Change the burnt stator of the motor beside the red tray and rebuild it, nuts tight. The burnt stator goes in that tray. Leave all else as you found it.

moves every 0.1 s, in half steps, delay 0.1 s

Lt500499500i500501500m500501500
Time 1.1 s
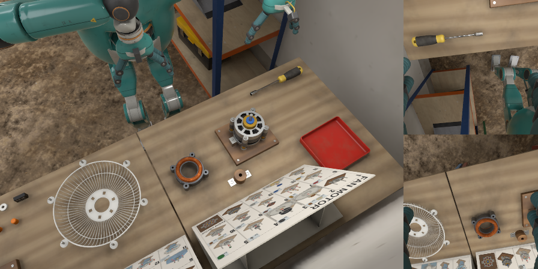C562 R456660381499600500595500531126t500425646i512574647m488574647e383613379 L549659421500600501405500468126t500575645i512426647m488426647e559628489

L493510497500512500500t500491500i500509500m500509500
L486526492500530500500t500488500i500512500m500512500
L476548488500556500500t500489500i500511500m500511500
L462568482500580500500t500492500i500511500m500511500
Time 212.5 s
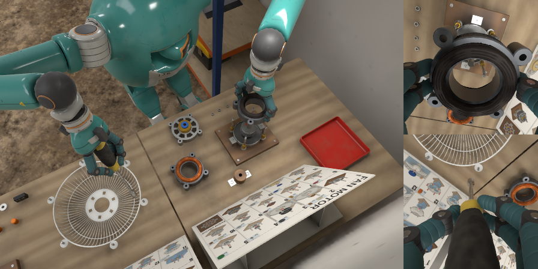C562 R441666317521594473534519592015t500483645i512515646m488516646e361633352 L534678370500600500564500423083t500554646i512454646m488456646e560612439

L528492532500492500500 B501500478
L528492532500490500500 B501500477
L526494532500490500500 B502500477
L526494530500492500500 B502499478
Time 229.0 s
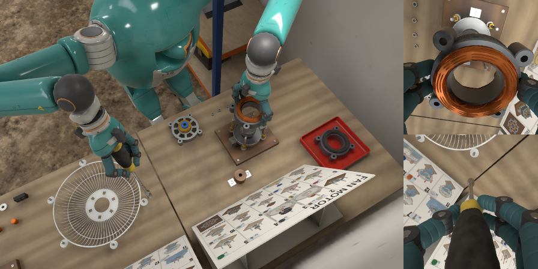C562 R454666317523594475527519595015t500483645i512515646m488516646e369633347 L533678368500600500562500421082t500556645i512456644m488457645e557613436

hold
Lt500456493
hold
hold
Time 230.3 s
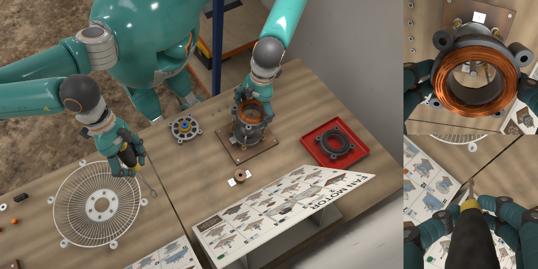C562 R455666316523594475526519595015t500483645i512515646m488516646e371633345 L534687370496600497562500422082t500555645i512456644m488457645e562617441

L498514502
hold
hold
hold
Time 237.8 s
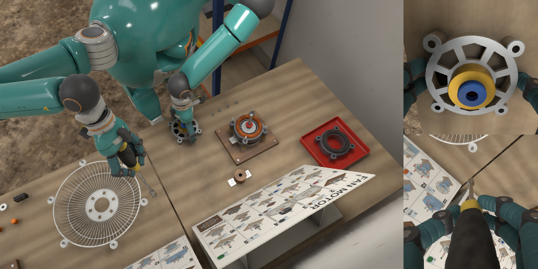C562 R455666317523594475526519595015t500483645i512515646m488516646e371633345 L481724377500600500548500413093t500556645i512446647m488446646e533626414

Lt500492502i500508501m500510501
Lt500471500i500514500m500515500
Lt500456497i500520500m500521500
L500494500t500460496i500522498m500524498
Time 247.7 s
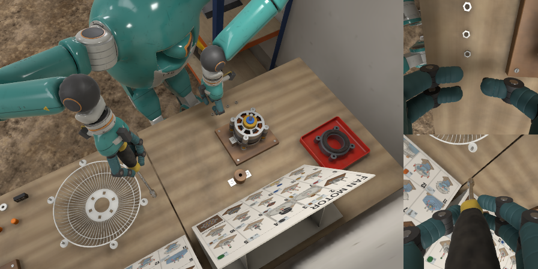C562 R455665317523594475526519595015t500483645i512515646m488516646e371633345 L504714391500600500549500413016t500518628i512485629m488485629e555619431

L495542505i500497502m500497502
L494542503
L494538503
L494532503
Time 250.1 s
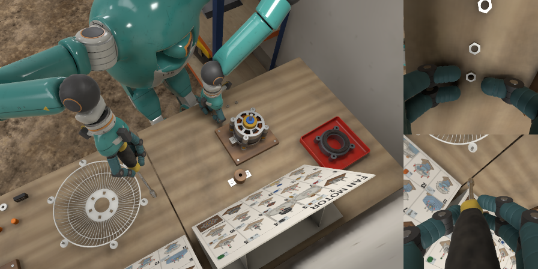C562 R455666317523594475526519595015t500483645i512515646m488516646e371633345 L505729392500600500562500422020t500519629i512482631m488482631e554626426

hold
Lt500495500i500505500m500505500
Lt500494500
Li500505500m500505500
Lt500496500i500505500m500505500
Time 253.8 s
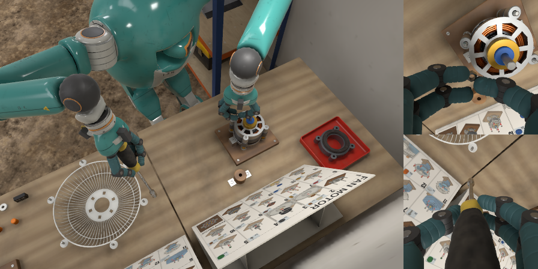C562 R455666317523594475526519595015t500483645i512515646m488516646e371633345 L524688365500600501600500497002t500512630i512491631m488496629e550612433

L536516451500440498500
L526532463500454500500
L517542479498474500500
L507540493e496510491
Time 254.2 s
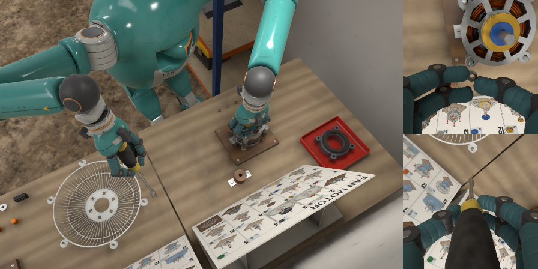C562 R455666317523594475526519595015t500483645i512515646m488516646e371633345 L531692355500600501593500537002t500512630i512491631m488496629e546617426

L500526500e497504494
L498508500
hold
hold
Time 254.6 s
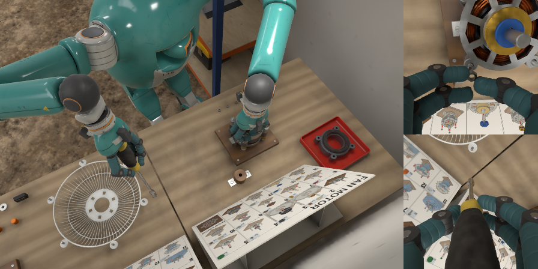C562 R455665317523594475526519595015t500483645i512515646m488516646e371633345 L531697354500600500592500538002t500512630i512491631m488496629e546619424

hold
L498510498
L498520498
L498522500
L498516500
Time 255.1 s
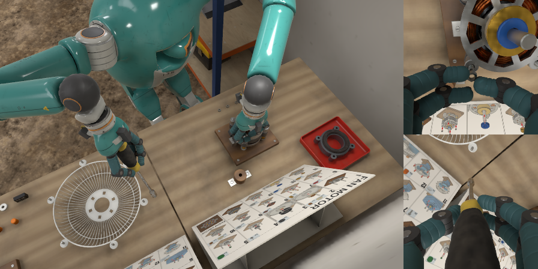C562 R455665317523594475526519595015t500483645i512515646m488516646e371633345 L531699354500600500592500538002t500512630i512491631m488496629e546620424

L500512500
L500512500
L500508500
hold
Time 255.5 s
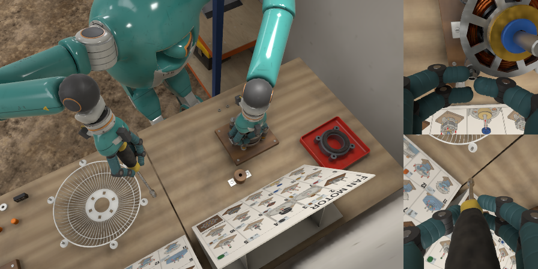C562 R455665317523594475526519595015t500483645i512515646m488516646e371633345 L530701354500600500592500538002t500512630i512491631m488496629e546621423

hold
L498504500500532500500
L496502501500566500500
L496502501500580500500
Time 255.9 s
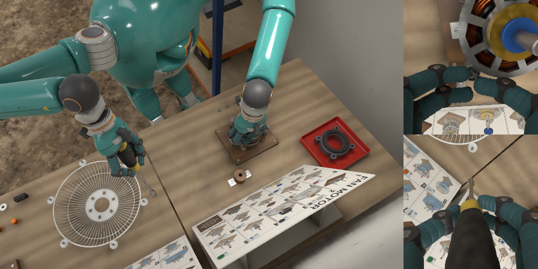C562 R455665317523594475526519595015t500483645i512515646m488516646e371633345 L530702354500600500595500530002t500512629i512491631m488496629e547622423

L496502501500580498500
L496502501500580498500
L496502503500580500500
L496502503500580500500
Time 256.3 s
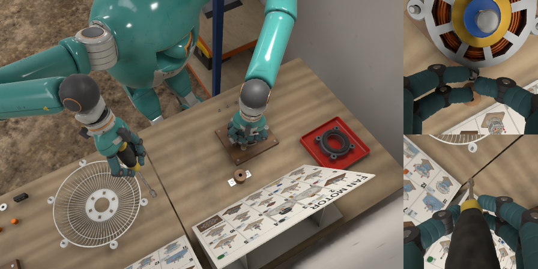C562 R455665317523594475526519595015t500483645i512515646m488516646e371633345 L529702354501600500596499472002t500512629i512491631m488496629e549625423

L496502503500574500500
L498498502500548500500
L498496500
L500496500
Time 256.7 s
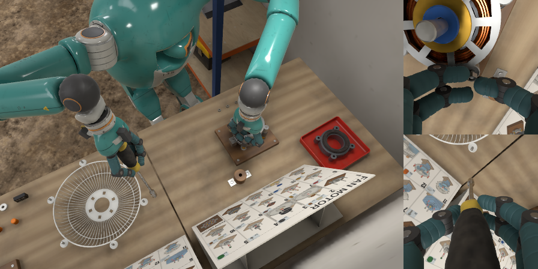C562 R455666317523594475526519595015t500483645i512515646m488516646e371633345 L529702355500600500570500429002t500512630i512491631m488496629e551627424

hold
hold
hold
L500484500
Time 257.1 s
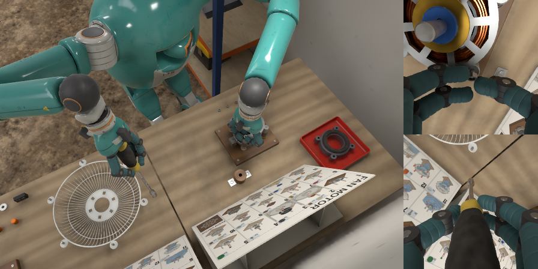C562 R455665317523594475526519595015t500483645i512515646m488516646e371633345 L529701355500600500570500429002t500512630i512491631m488496629e551627424

L498464502
L495440507500502500500
L487430519500504500500e493456518
L464452547500512500500
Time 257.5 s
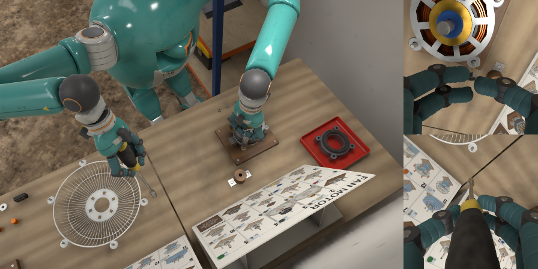C562 R455665317523594475526519595015t500483645i512515646m488516646e371633345 L528692356500600500570500428002t500512630i512491631m488496629e551624425

L445482577500518500500
L435502593500522500500
L435508593500522502500t500496498i500505498
L437522589502522502500
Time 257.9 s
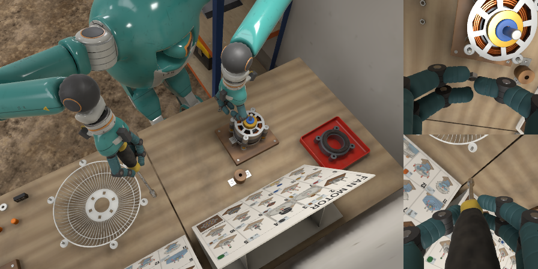C562 R455666317523594475526519595015t500483645i512515646m488516646e371633345 L516688373501600499559499419002t500512630i512491631m488496629e554614434

L441540580502520502500e502488514
L458564558502512502500
L473582539
L482596526
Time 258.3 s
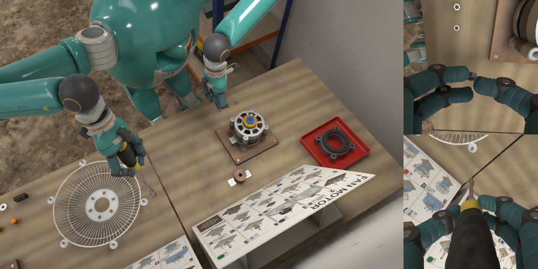C562 R455665317523594475526519595015t500483645i512515646m488516646e371633345 L506699387501600500550500413002t500511630i512491631m488496629e555612437

L487596519
L489592516
L488584514
L492562512
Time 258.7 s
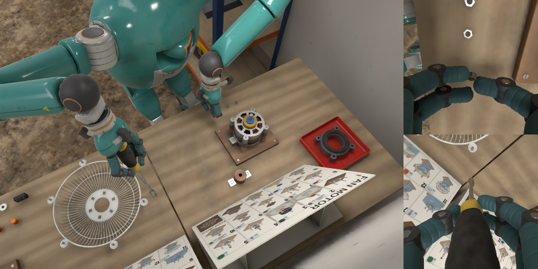C562 R455665317523594475526519595015t500483645i512515646m488516646e371633345 L503720391501600500550500413002t500511630i512491631m488496629e554621429

L497538507
L498524502e494508491
L500518500
L500510500
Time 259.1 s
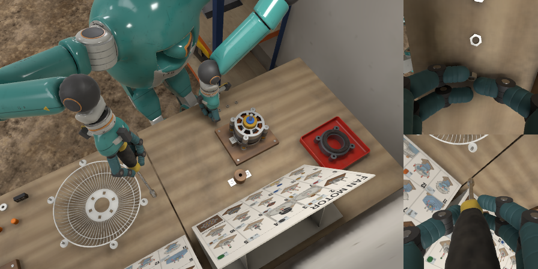C562 R455666317523594475526519595015t500483645i512515646m488516646e371633345 L503728392501600500550500413002t500511630i512490631m488496629e552626425

hold
hold
Li500503499
Lt500499500i500502500
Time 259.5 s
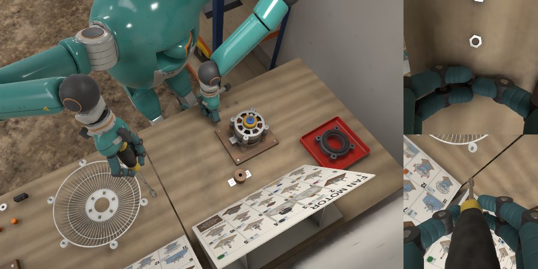C562 R455665317523594475526519595015t500483645i512515646m488516646e371633345 L503729392501600500550500413000t500510629i512493630m488496629e552626425

Li500501500
Lt500501500i500499500m500499500
Lt500502500i500497500m500497500
Lt500504500i500496500m500496500
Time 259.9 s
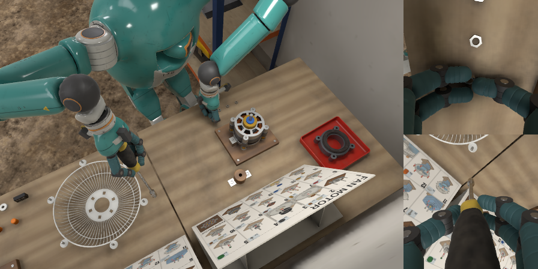C562 R455666317523594475526519595015t500483645i512515646m488516646e371633345 L503729392501600500550500413000t500511629i512492631m488495629e552626425

Lt500505500i500495500m500495500
Lt500507500i500492500m500490501
Li500493500m500491501
Lt500504501m500493501
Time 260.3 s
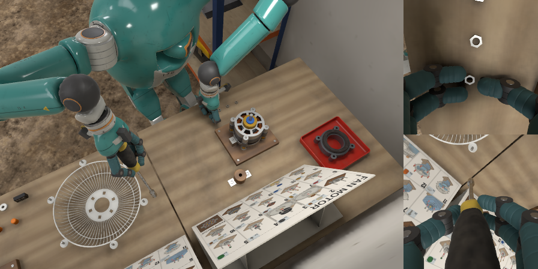C562 R455666317523594475526519595015t500483645i512515646m488516646e371633345 L503729392501600500550500413013t500516629i512486631m488488629e552626425

Lm500496501
hold
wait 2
L500494498
L500488498
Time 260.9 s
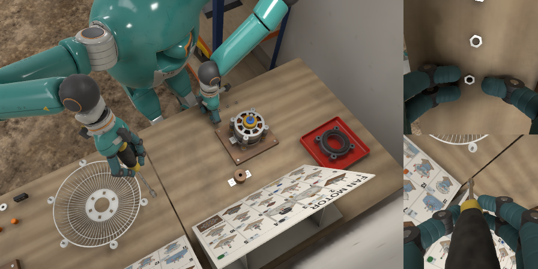C562 R455666317523594475526519595015t500483645i512515646m488516646e371633345 L503729392501600500550500413020t500519630i512482631m488483631e552626425

L500484498
L499484496
L499488496
hold
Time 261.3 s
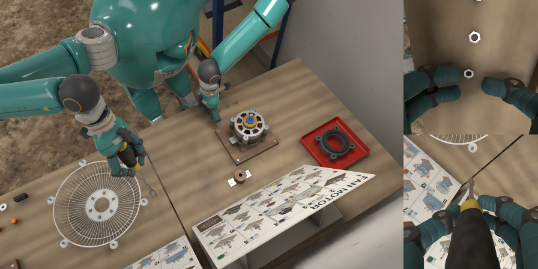C562 R455665317523594475526519595015t500483645i512515646m488516646e371633345 L502726392500600500550500413020t500519630i512482631m488483631e552625426

hold
hold
hold
L501508504500490500500
L499516506500482500500
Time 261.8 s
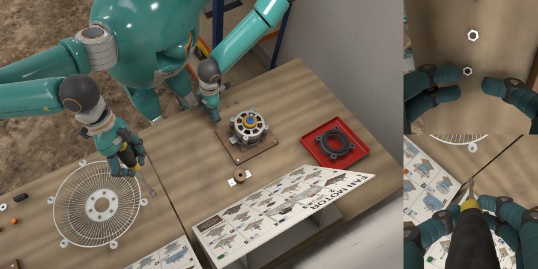C562 R455666317523594475526519595015t500483645i512515646m488516646e371633345 L502725391500600500551500414020t500519630i512482631m488483631e552624426

L497518505500486500500
L498514502
L500508500
L500504500
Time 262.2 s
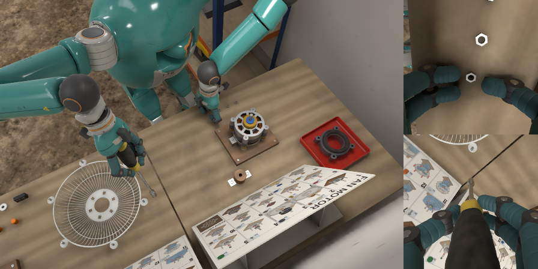C562 R455666317523594475526519595015t500483645i512515646m488516646e371633345 L502729392501600500558500418020t500519630i512482631m488483631e552626425

hold
hold
Lt500494500i500504500m500504500
Lt500493500i500505500m500505500
Li500505500m500505500
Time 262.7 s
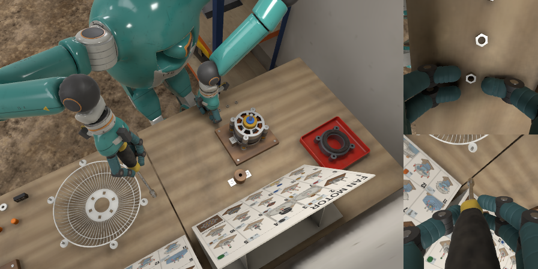C562 R455666317523594475526519595015t500483645i512515646m488516646e371633345 L502729392501600500558500418016t500517630i512484631m488484631e552626425

Lt500496500i500505500m500505500
Lt500497500i500505500m500505500
Lt500497500i500505500m500505500
Lt500497500i500505500m500505500
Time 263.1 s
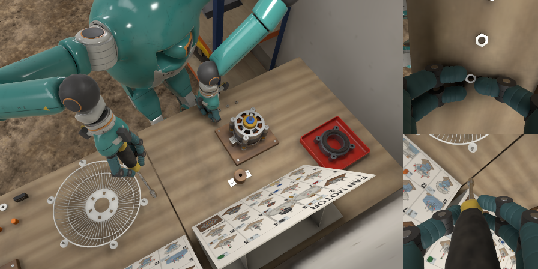C562 R455666317523594475526519595015t500483645i512515646m488516646e371633345 L502729392501600500558500418005t500511630i512489631m488490631e552626425

Lt500501500i500500499m500505500
Lt500499498i500502498m500500499
Lt500497497i500504497m500500498
L500500500
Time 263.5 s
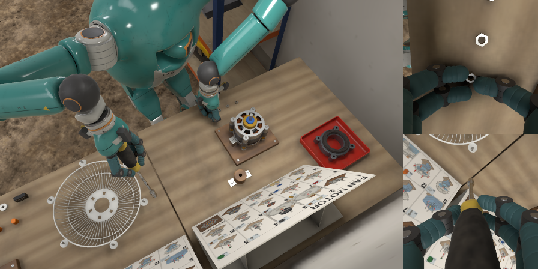C562 R455666317523594475526519595015t500483645i512515646m488516646e371633345 L502729392501600500558500418003t500512630i512490631m488494631e552626425

L500494500m500501499
L500488500m500501500
L500486500
L500488500
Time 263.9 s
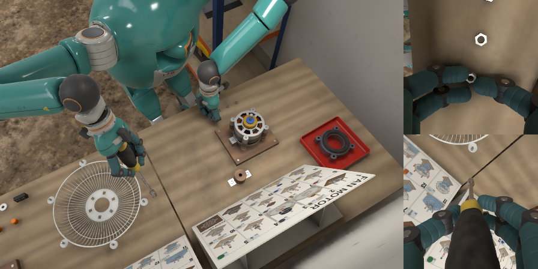C562 R455666317523594475526519595015t500483645i512515646m488516646e371633345 L502728392501600500558500418002t500511629i512490631m488494629e552625425

L500492500
hold
hold
hold
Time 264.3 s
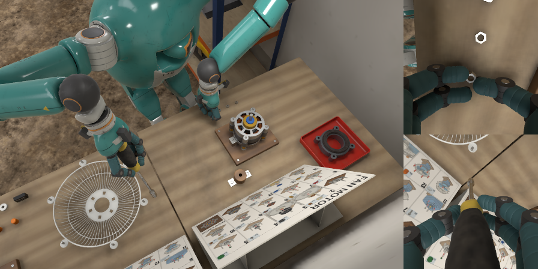C562 R455666317523594475526519595015t500483645i512515646m488516646e371633345 L502726392500600500558500418002t500511629i512490631m488494629e552624426

hold
L502484500
L502464498
L506438491
L511416484e506456533
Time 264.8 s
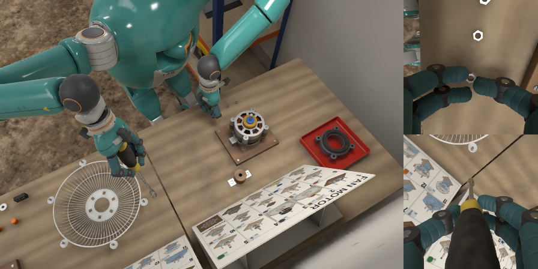C562 R455666317523594475526519595015t500483645i512515646m488516646e371633345 L502721392500600500557500418002t500511629i512490631m488494629e553622427

L515398481
L517394479
L523406469500494500500
L528426463500484500500
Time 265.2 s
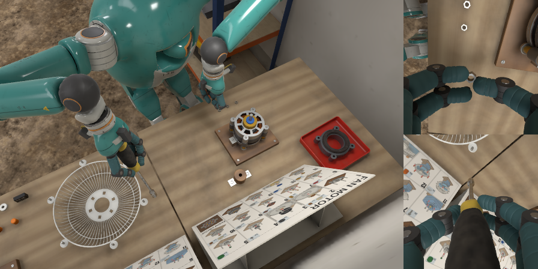C562 R455666317523594475526519595015t500483645i512515646m488516646e371633345 L506699388500600500558500418002t500511629i512490631m488494629e554613435

L533450458502460500500
L536470453502438500500
L541486446500428498500
L544494441500426498500e479496483
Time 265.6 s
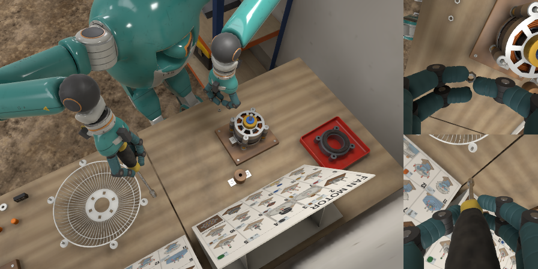C562 R455666317523594475526519595015t500483645i512515646m488516646e371633345 L513689378500600500582500443002t500511629i512490631m488494629e554610437

L546496441500424500500
L546496441500426500500
L548498441500426500500
L545502443500428500500
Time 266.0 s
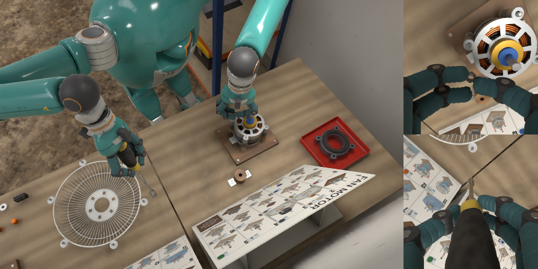C562 R455665317523594475526519595015t500483645i512515646m488516646e371633345 L524688364500600500600500503002t500511629i512490631m488494629e548612431

L538516451500438498500
L530530462500452498500
L517540479500472500500
L507542493
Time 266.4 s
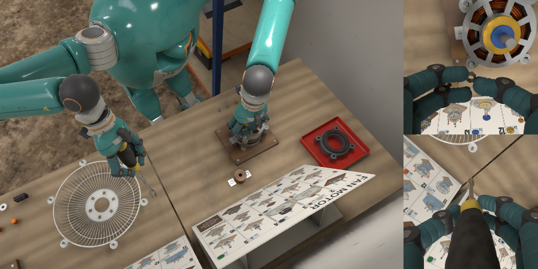C562 R455666317523594475526519595015t500483645i512515646m488516646e371633345 L530692356500600501593500537002t500511629i512490631m488494629e546616426

L502528498
hold
hold
hold
hold
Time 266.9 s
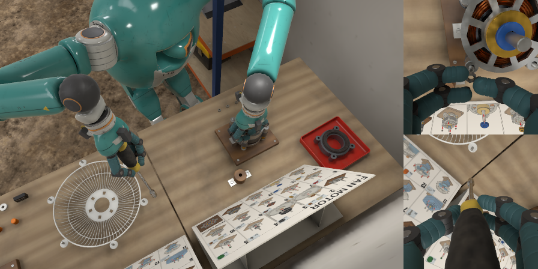C562 R455665317523594475526519595015t500483645i512515646m488516646e371633345 L530697355500600501592500539002t500511629i512490631m488494629e546619424

L502510500
L502520500
L502522500
L500516500
L500514500
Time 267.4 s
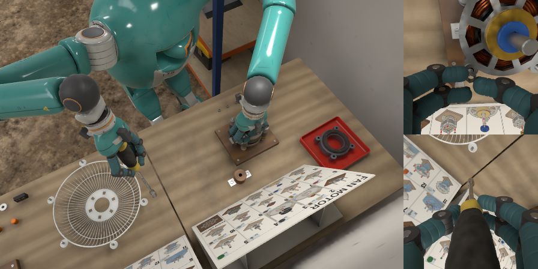C562 R455666317523594475526519595015t500483645i512515646m488516646e371633345 L531700355500600501592500539002t500511629i512490631m488494629e546620424

L500512500
L500508500
Lt500498499i500505497
Lt500498500
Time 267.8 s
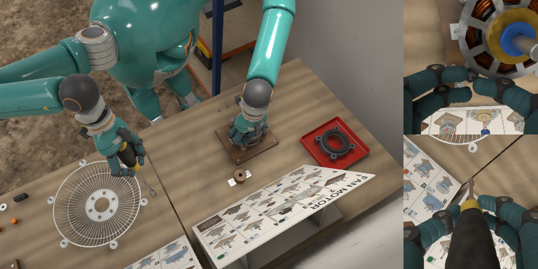C562 R455665317523594475526519595015t500483645i512515646m488516646e371633345 L531702355500600500592500539002t500511629i512489631m488494629e546621423

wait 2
L500504500500532500500
L498504498500566500500
L496504501500580500500
L496502501498580500500
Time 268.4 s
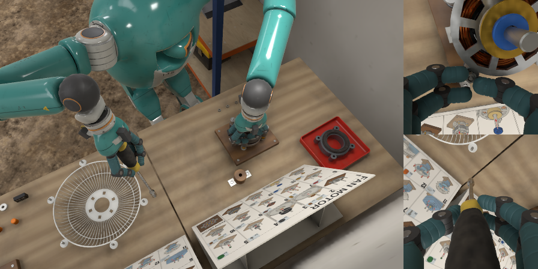C562 R455665317523594475526519595015t500483645i512515646m488516646e371633345 L530702355500600500599500516002t500511629i512490630m488494629e548623423

L496502501498580498500
L496502501500580498500e506508501
L496502503500580500500
L496502503500576500500
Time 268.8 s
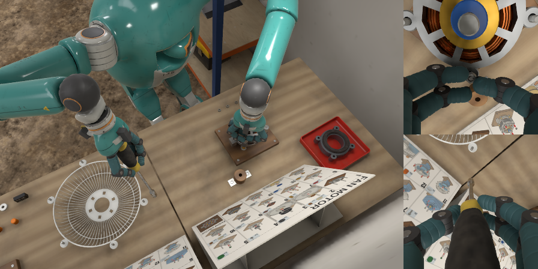C562 R455665317523594475526519595015t500483645i512515646m488516646e371632345 L529702355501600500588499452002t500511630i512490630m488494629e550625424

L498500502500548500500
L498496500
L500496500500502500500
L500496500
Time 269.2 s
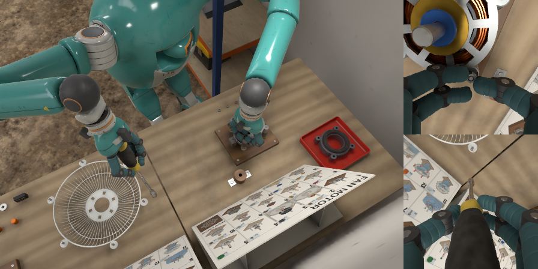C562 R455666317523594475526519595015t500483645i512515646m488516646e371633345 L529702355500600500571500429002t500511630i512490630m488494629e551627424

hold
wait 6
Lt500498499i500502499
L500498500t500501500i500501500
Lt500502500i500498500m500498500
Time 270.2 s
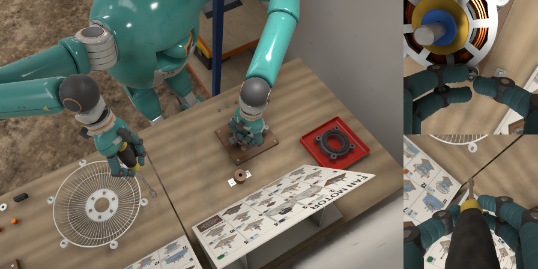C562 R455665317523594475526519595015t500483645i512515646m488516646e371633345 L529701355500600500571500429002t500511630i512490631m488494629e551626424

Lt500503500i500497500m500497500
Lt500505500i500495500m500495500
Lt500507500i500493500m500490501
Lm500491501
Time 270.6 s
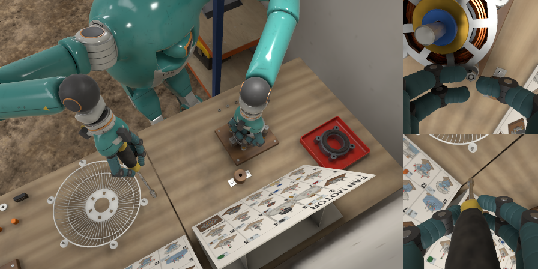C562 R455666317523594475526519595015t500483645i512515646m488516646e371633345 L529701355500600500571500429009t500515630i512487631m488491629e551626424

Lt500503499m500493501
hold
hold
L500492500
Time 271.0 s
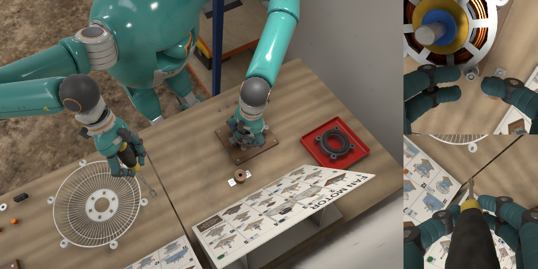C562 R455666317523594475526519595015t500483645i512515646m488516646e371633345 L529701355500600500571500429020t500519629i512482631m488483630e551626424

L500478500
L500456502
L497434507
L487438529500506500500
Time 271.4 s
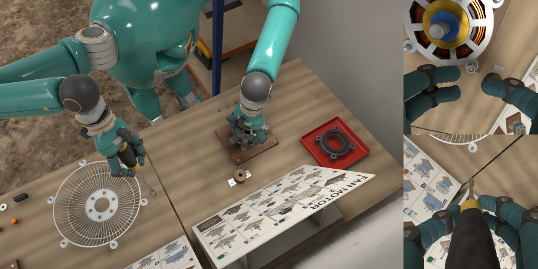C562 R455666317523594475526519595015t500483645i512515646m488516646e371633345 L529694355500600500571500429020t500519629i512482631m488483630e551624425

L469464564500516500500
L457490591500520500500e526458554
L455500600502522500500e524462555
L454510598502522502500e523472549
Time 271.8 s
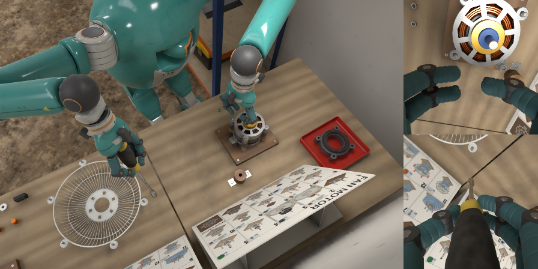C562 R455666317523594475526519595015t500483645i512515646m488516646e371633345 L522688370501600499562499422020t500519629i512482631m488483630e554615434

L454520594500524502500
L462540582502520502500
L470562562502510502500
L479580542
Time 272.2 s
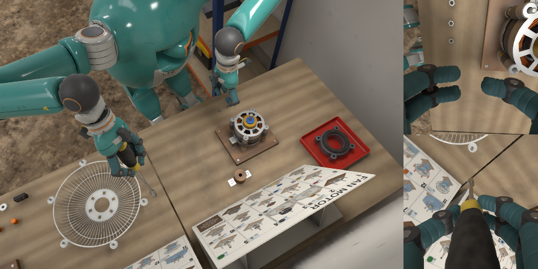C562 R455665317523594475526519595015t500483645i512515646m488516646e371632345 L514695389500600500550499413020t500519629i512482631m488483630e559611442

L487590527
L491594520
L491592518e496536466
L493578516e493528471
